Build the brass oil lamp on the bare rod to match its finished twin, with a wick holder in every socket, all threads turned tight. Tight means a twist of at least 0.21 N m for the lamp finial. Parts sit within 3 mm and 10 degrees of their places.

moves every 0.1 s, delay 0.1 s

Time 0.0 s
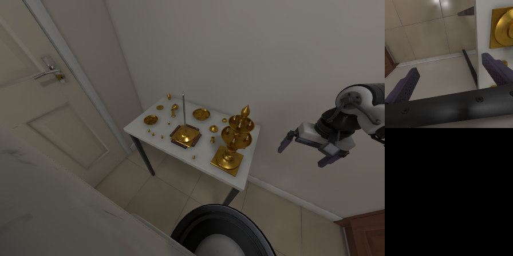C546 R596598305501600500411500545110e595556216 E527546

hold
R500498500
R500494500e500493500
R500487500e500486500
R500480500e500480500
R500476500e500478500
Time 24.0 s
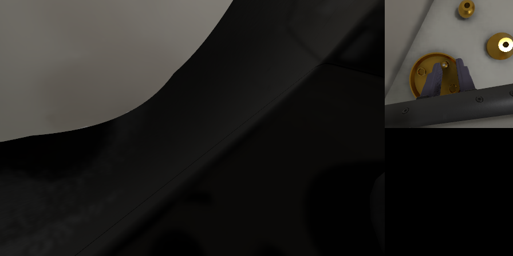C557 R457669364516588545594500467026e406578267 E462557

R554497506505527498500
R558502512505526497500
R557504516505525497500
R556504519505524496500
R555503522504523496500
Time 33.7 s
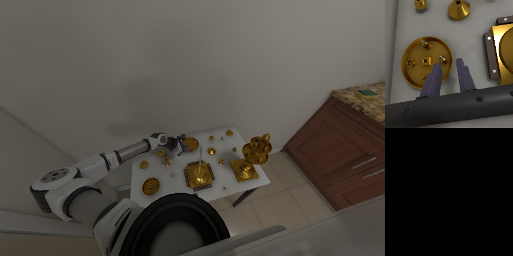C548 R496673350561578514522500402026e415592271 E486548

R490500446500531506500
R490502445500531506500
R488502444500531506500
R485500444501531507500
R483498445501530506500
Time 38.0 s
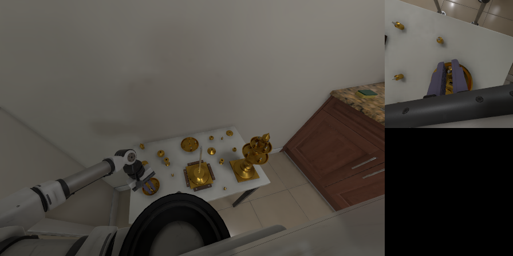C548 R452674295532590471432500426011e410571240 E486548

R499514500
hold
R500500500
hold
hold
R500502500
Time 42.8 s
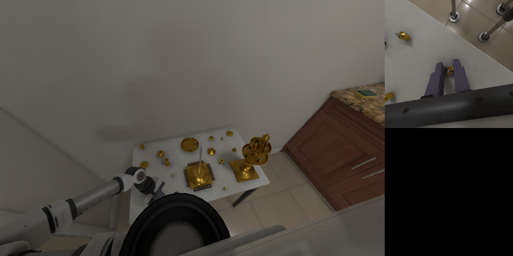C548 R468684286537591480452500412012e410578234 E486548

hold
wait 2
R500486500
R498473503500501500500
R491469515500506500500
R483474529499510500500
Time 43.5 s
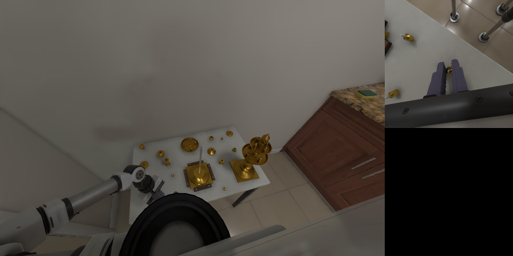C548 R467676289536591479450500414011e410572235 E486548

R473484539499513500500
R466493541500513500500
R463501536501512500500
R464507528500510500500
R476515516500507500500
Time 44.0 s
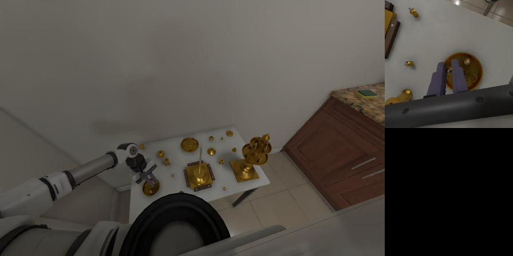C548 R452672306532590472434500425011e410573249 E486548

R490519506
R498514500
hold
R500501500
hold
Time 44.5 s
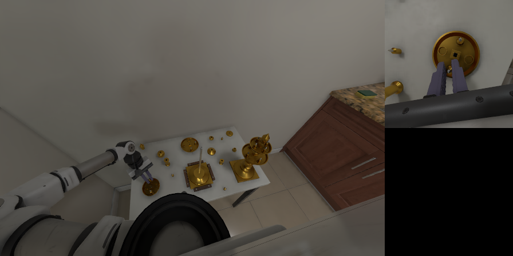C548 R447678309531590470430500428011e410577252 E486548

hold
R500502499
R500504499
R500506499
R501506500
R501506500
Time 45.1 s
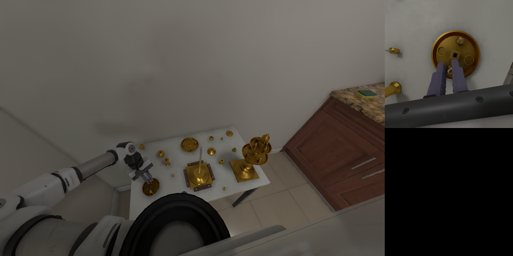C548 R447679308531590470430500428011e410578252 E486548

R500506500
R499506500
R500506500
R500504500
R500502500500500501510
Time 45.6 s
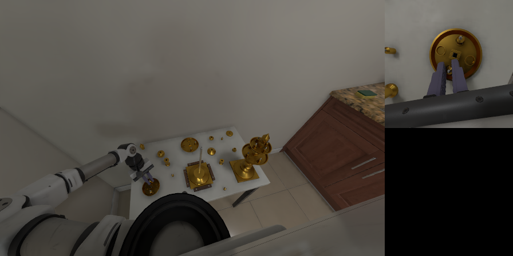C548 R448682308531590470430500428011e410580252 E486548

hold
R500500500500500500500
hold
hold
hold
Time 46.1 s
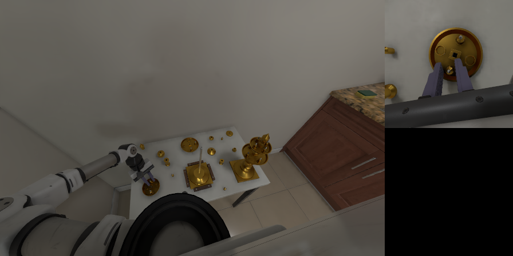C548 R448683308530591470430500428021e410580253 E486548

R496489504
R495477506500501500505
R506473500500504500500
R522477490500507500500
R536487482500508500500
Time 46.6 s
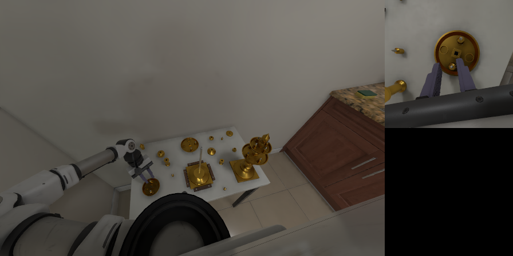C548 R452673307528591469426500433026e410573252 E486548

R544496478500507500500
R550499478500506500500
R551496480500506500500
R551492483500507499500
R550490484499506499500
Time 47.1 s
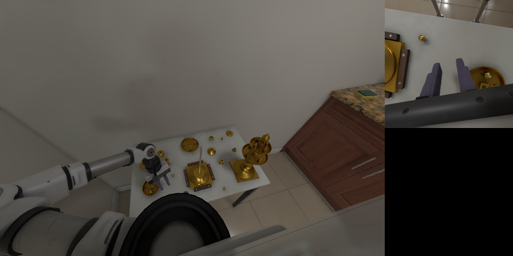C548 R475671298525591466419500441026e411572257 E486548

R547494486499506499500
R541500488500505500500
R526509493500503500500
R511515498e501516509
R501512500
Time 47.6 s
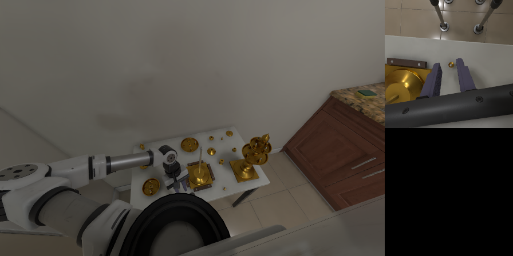C548 R492672293522591464415500447026e413576269 E486548

hold
hold
R500500500
R500501500
R501508499
R501516498
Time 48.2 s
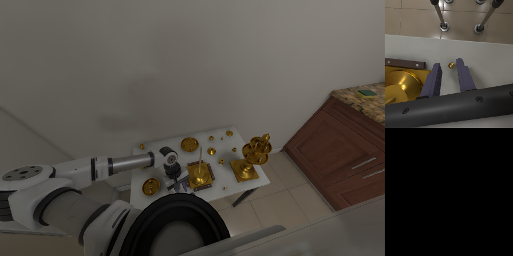C548 R492674293522591464415500447026e413578269 E486548

R501521497
R501521497
R501516499
R500510500
R500505500
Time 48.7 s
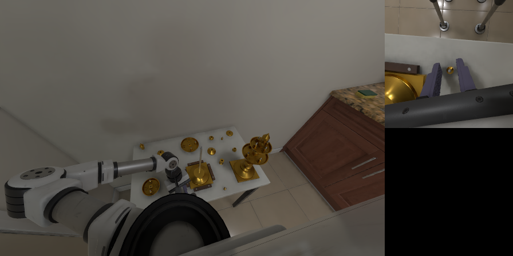C548 R492683292522591464415500447026e414584271 E486548

hold
R500500500
R500500500500501500473
hold
R500500500500500500500
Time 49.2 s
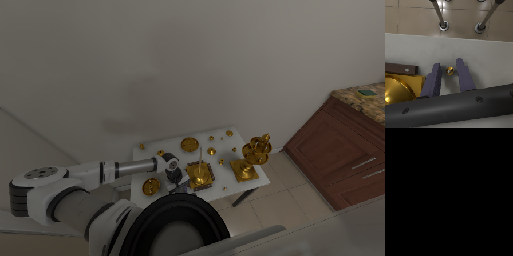C548 R492684292522591464415500448022e414584271 E486548

hold
hold
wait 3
R499486500500498500500
R496474500500495500500
R483471498500486500500
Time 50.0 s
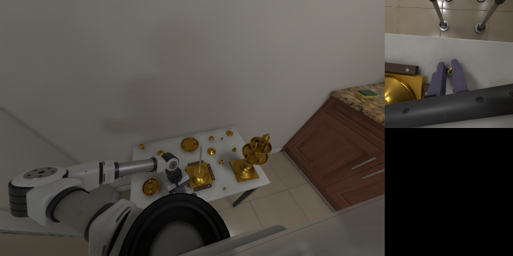C548 R492680292523591464416500446011e413580268 E486548

R469476497500477500500
R457483499500472499500
R450490502500471499500
R448491506500472500500e502488442
R448488510500472500500
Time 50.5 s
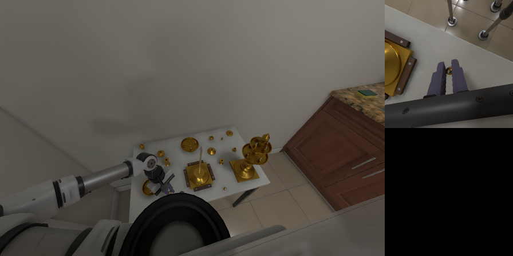C548 R473671292536590477446500416011e410569237 E486548

R448491515500473500500
R448499518500474500500
R454510518499475500500
R462519515500478500500
R477523509500485500500
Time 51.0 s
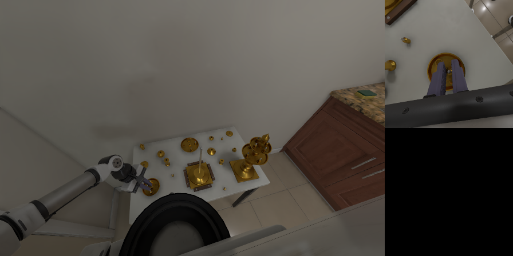C548 R448671299543590496491500400011e412571225 E486548

R490522504500493501500
R499514501500498501500
hold
hold
hold
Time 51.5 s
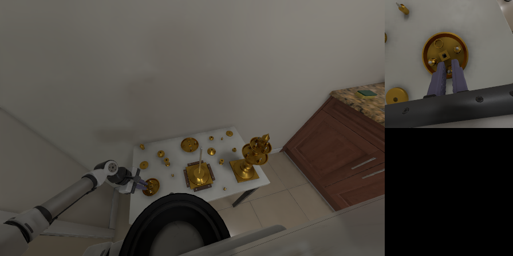C548 R443678301542591500500500400011e412575226 E486548

R500500500
R500502500
R501505500
R501506500
R501506500
R500506500
